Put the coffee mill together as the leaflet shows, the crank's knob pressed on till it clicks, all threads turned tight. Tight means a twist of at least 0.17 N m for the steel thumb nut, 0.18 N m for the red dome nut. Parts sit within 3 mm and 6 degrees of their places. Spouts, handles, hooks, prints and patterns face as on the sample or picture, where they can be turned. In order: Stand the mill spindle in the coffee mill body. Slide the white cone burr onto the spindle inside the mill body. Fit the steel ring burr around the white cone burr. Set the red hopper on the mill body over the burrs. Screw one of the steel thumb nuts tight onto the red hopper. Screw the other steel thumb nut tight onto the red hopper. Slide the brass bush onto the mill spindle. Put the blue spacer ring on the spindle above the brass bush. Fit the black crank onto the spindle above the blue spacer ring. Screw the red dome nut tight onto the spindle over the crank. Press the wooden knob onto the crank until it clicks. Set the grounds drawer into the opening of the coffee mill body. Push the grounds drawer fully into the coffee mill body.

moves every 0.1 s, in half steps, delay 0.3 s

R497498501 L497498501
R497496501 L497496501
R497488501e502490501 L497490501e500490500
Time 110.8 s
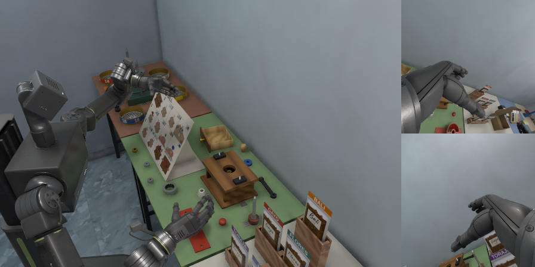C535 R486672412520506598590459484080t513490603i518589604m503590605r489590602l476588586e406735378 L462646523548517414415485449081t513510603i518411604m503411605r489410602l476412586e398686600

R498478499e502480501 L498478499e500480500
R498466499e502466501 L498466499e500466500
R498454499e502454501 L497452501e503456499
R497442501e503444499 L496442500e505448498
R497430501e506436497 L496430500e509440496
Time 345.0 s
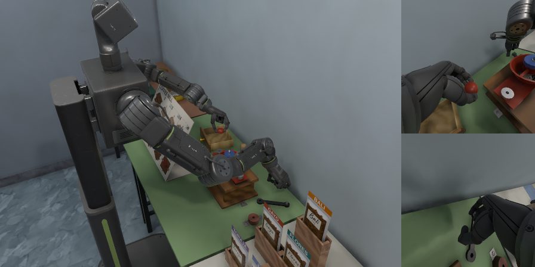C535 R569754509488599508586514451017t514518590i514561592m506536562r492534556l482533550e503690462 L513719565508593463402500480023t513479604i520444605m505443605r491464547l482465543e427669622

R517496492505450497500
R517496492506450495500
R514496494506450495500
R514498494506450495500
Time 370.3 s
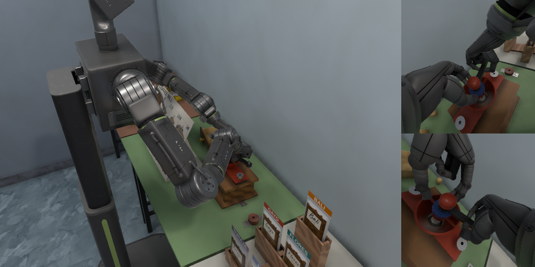C535 R529721514495600509577498564005t515525591i515549591m506537553r491536547l482535543e489671423 L517714527499594466400501506033t512482604i520433606m505439605r491466555l482467550e447664602

Rt501507496i501494497 L535500500i499502499m500505499
L534498527i500499500
L518498547i500497501m500501500e502478523
L497498553i500498500m500499500
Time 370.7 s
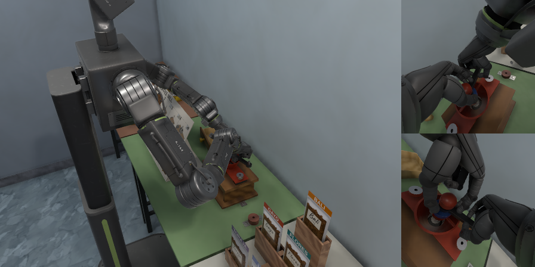C535 R529721514496600509577498564005t515525591i515549591m506537553r491536547l482535543e489671423 L520714521499594466400501506029t512482604i520443605m505439605r491466555l482467550e450666597

L476498545t497495500i500499500m500499500
L461498526t496492500
L457500498
L460500472t500499500
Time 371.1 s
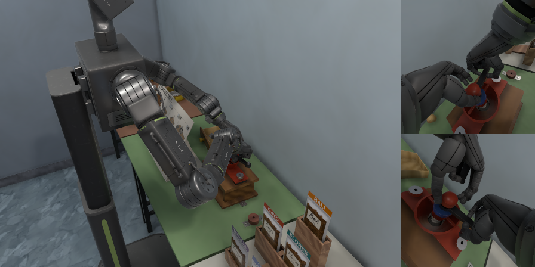C535 R529721514495600509577498564005t516526590i515549591m506537553r491536547l482535543e489671423 L523714526499594466400501506034t514487605i520440605m505440605r491466555l482467550e450663599

L478498454
L497500445
L515500454i500509499
L529500471i500508499m501505500
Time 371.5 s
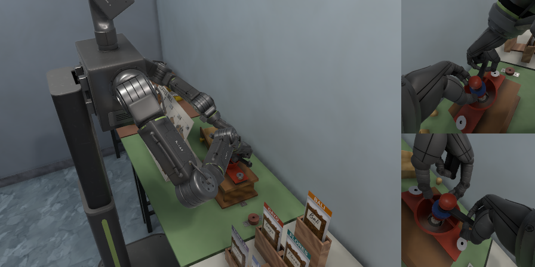C535 R529721514495600509577498564005t515526590i515549592m506537553r491536547l482535543e489671423 L518714527499594466400501505031t512481605i520434606m505439605r491466555l482467550e446664602

L535498500t500501500i500502500m501505500
L535498529
L518498547i500498500e502478523
L497498553i500499500m500499500
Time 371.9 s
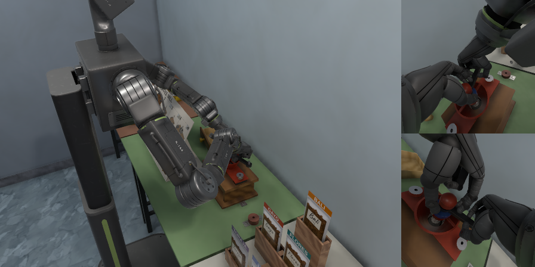C535 R529721514496600509577498564005t515526590i515549592m506537553r491536547l482535543e489671423 L520714521499594466400501506028t512481605i520441605m505439605r491466555l482467550e449666597

L476498545t497495499
L463498527t495492499
L457500498t498495499
L460500472t500499500
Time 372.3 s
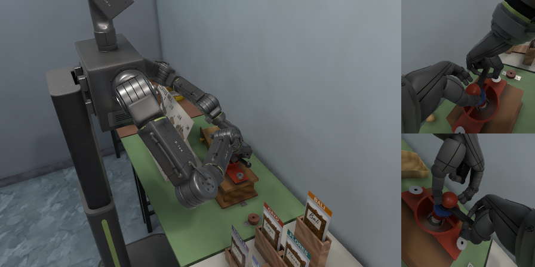C535 R529721514495600509577498564005t516526590i515549592m506537553r491536547l482535543e489671423 L523714526499594466400501506034t515487605i520440605m506440606r491466555l482467550e450663599

L478498454t501501500
L495500446
L515500454i500509499
L529500471i500508499m500506499
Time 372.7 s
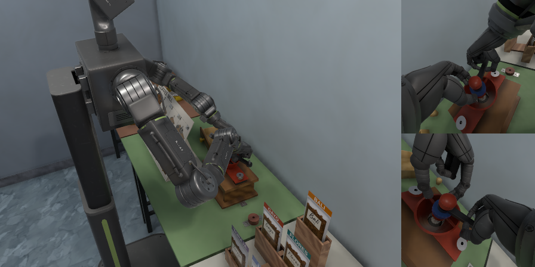C535 R529721514495600509577498564005t515526590i515549592m506537553r491536547l482535543e489671423 L518714527499594466400501505031t512481604i520434606m506439606r491466555l482467550e446664602

L537498500i500502499
L535498529i500499500e519478507
Rt499506498 L518498547m500500499
L497498553m500499500
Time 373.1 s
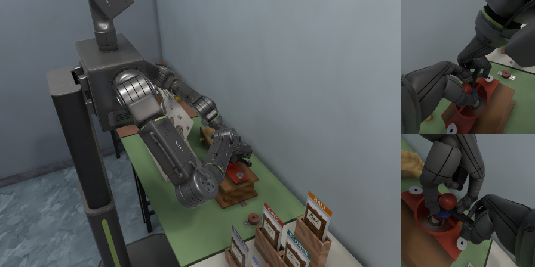C535 R529721514496600509577498564005t515526590i515549592m506537553r491536547l482535543e489671423 L520714520499594466400501506029t513482604i520441605m505439606r491466555l482467550e449666597

L476498545t496495500
L463498529t494492499
L457500498
L460500472t500499500
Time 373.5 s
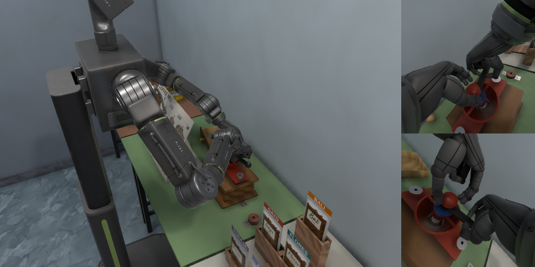C535 R529721514495600509577498564005t515526590i515549592m506537553r491536547l482535543e489671423 L523714526499594466400501506034t515487605i520440605m505440605r491466555l482467550e450663599

L478498454t501501500
L495498444
L515500454i500509499
L529500471i500509499m501505499
